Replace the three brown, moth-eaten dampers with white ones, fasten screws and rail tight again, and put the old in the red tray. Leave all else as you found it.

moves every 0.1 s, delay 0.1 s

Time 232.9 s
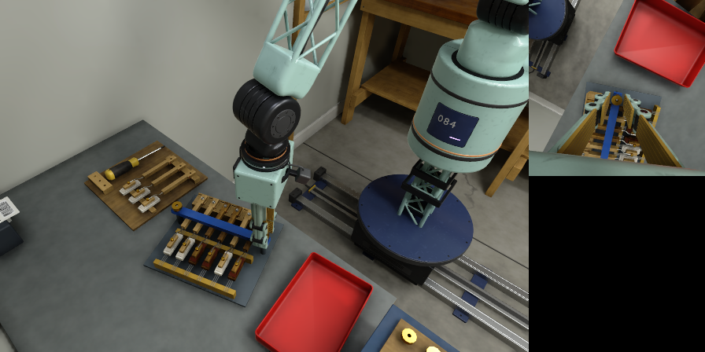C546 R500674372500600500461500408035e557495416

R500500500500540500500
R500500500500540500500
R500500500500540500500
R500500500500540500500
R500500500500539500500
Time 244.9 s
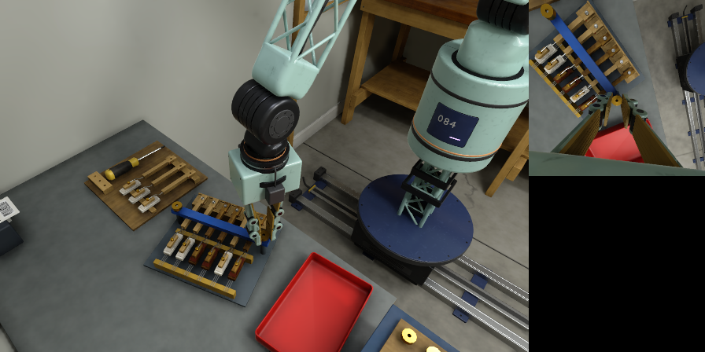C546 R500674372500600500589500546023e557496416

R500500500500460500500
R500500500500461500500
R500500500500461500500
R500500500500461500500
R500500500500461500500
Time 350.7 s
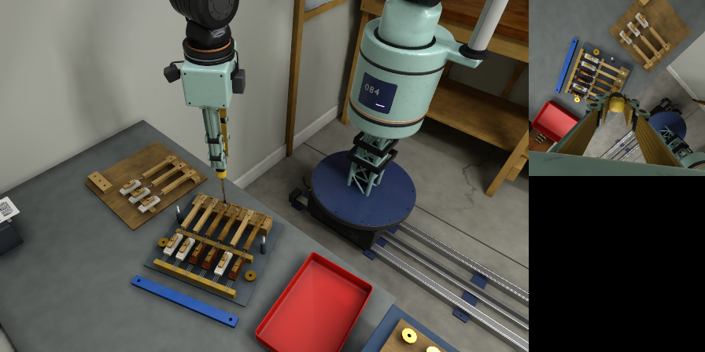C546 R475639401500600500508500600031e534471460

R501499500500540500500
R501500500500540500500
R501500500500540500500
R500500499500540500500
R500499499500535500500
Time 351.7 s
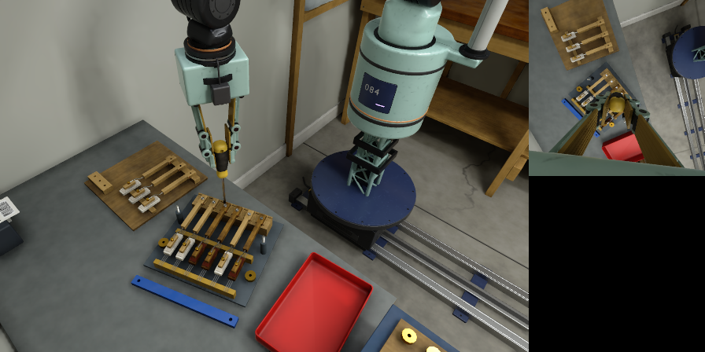C546 R475639400500600500593500536031e535471460

R500503500
R500505500
R500506500500498500500
R500505500500483500500
R500502500500468500500
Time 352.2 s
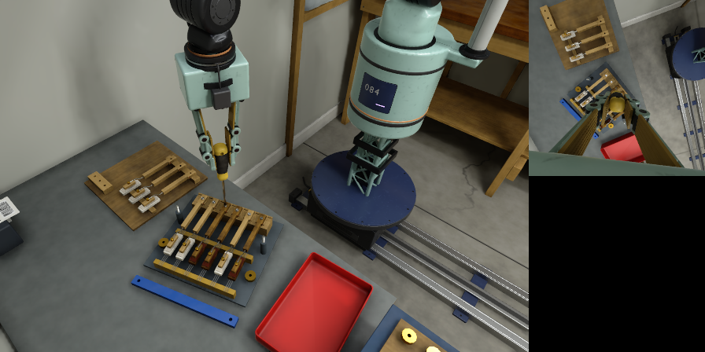C546 R475641400500600500592500540031e534472459

R500502501500461500500
R499502500500459500500
R499502500500460500500
R499502499501460500500
R500502499500460501500
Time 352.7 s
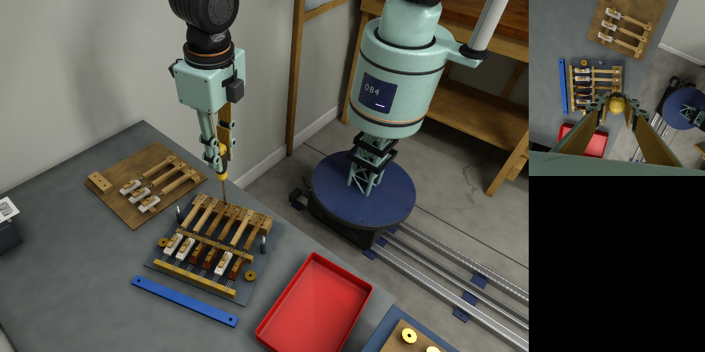C546 R475641401500600500540500592031e533472460

R500502500500460501500
R500502500500460500500
R499502499500460500500
R499502499500460500500
R500502500500459500500
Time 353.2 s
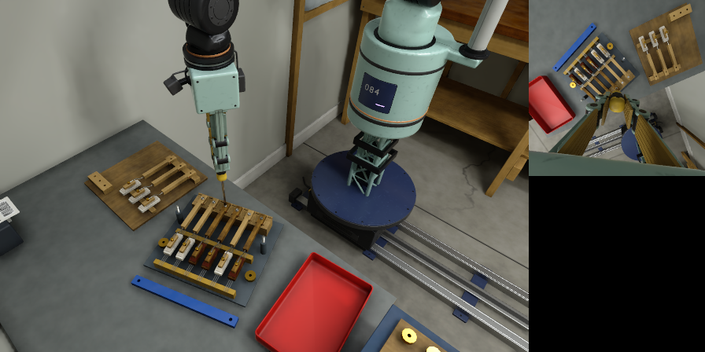C546 R475641400500600500465500594031e533473459

R500502499500459500500
R500502500499460501500
R500502499499460500500
R500502499500460500500
R500502499500460500500
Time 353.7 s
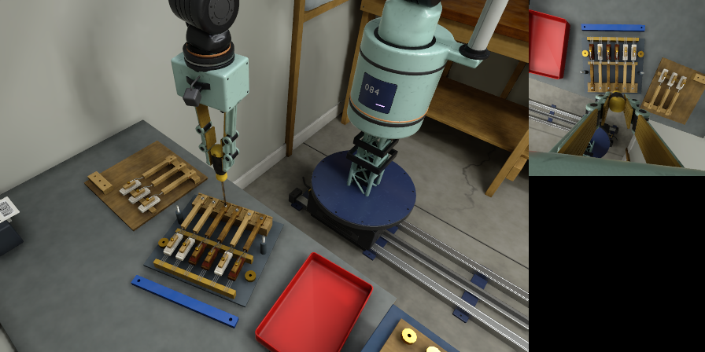C546 R475641400500600500409500542031e533473459

R501502500499460500500
R500502499499460500500
R500502499500460500500
R500502499500460500500
R501502500499460500500
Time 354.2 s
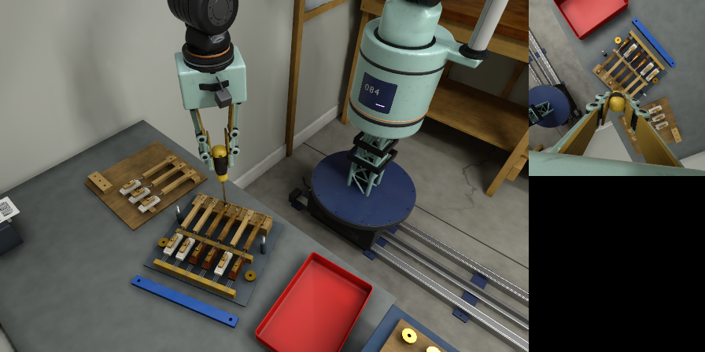C546 R475641400500600501406500466031e533473459

R501502500499460500500
R501502499499460500500
R501502499500460500500
R501502500499460500500
R501502500499460500500
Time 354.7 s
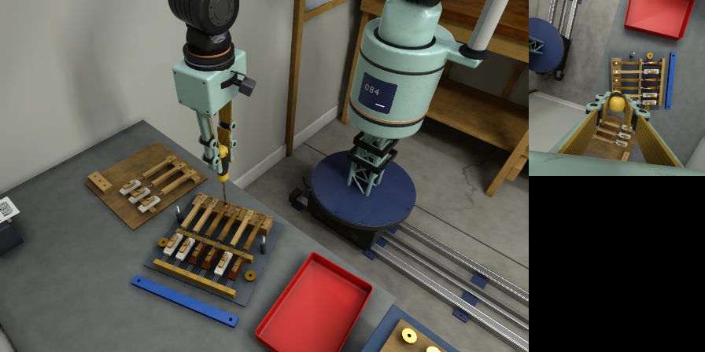C546 R475641400500600500456500410031e534473459

R500502500499460500500
R500502500500460500500
R500502500499460500500
R501502500499460500500
R501502500499464500500
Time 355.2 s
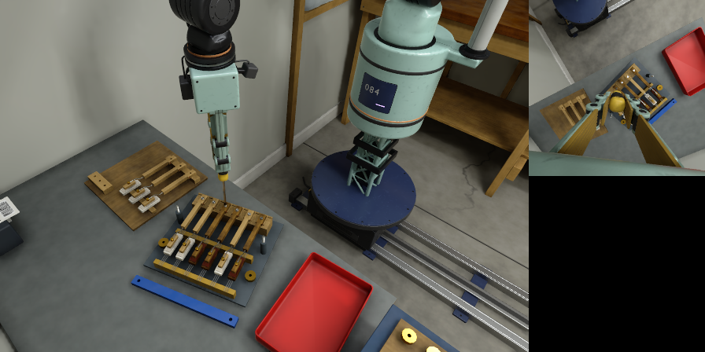C546 R475641400500600500531500405031e534473459

R500502499500478500500
hold
R500502500
hold
R500501500
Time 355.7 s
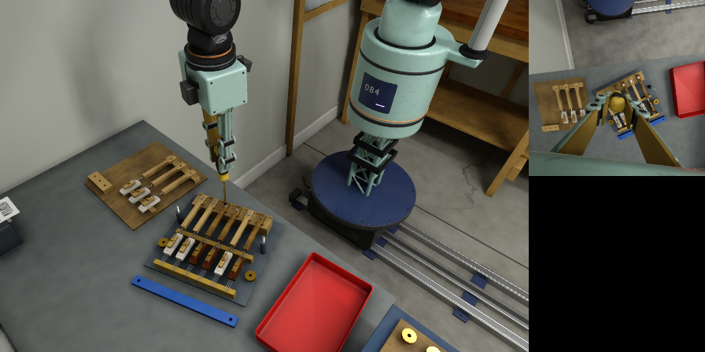C546 R476641400500600501555501417031e534473459

R500497499
R500493500499504499500
R500493500499519500500
R499498500499534500500
R500500499500540500500
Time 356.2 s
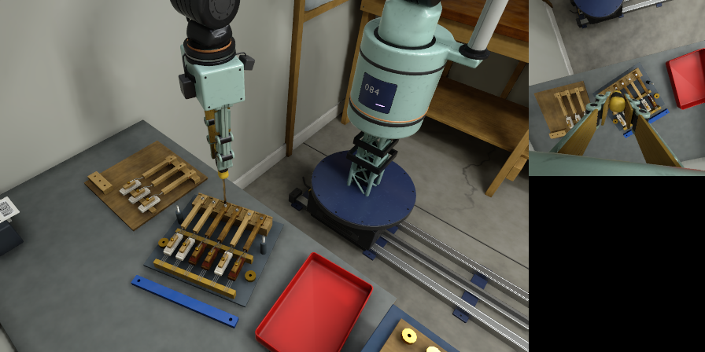C546 R476639400500600500538500407031e535471460

R499499500500540500500
R499499499500539500500
R499500500500540500500
R500500500500540500500
R500500500500540500500
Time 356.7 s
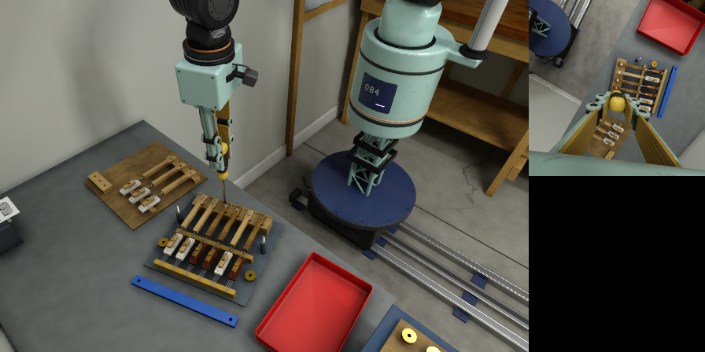C546 R475639400500600500461500408031e534471460

R500500500500539500500
R499500500500539500500
R499500500500538500500
R500500500500538500500
R500499500500539500500
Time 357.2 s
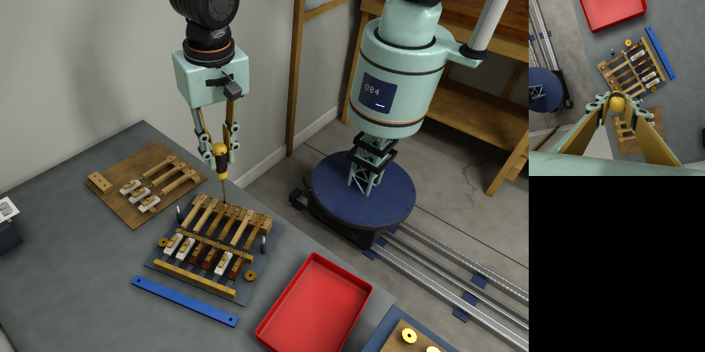C546 R475639400500600500412500452031e534472460

R500499500500539500500
R499500501500538500500
R499500501500538500500
R500500501500539500500
R500500500500539500500
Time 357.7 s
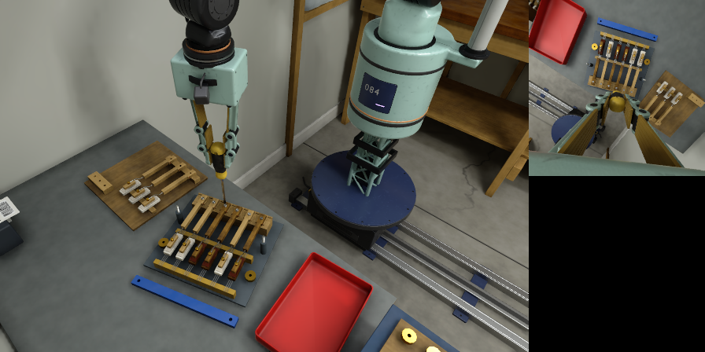C546 R475639400499600500405499532031e534472460

R500500500500539500500
R500499501500538500500
R500500501499538500500
R500500500499536500500
R500500500500522500500
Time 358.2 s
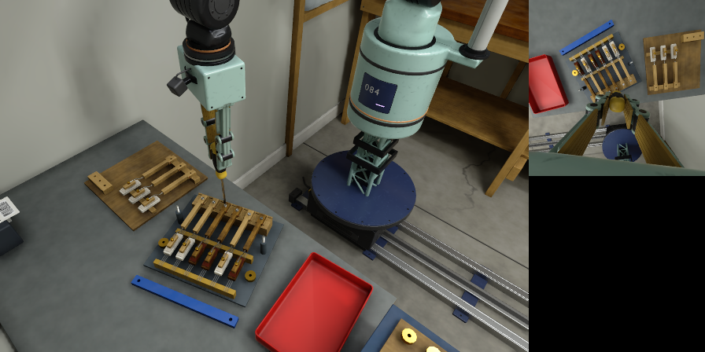C546 R475639400499600500453500588031e534471460

hold
R500500500500501500500
hold
hold
R500501500
R500502501
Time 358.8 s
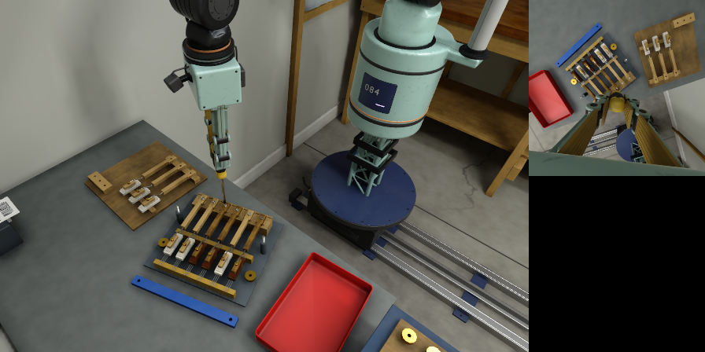C546 R475639400499600500465500594031e534471460

R500505501500500499500
R500506500500498499500
R499504499500483500500
R500502500500467500500
R500502500500461500500
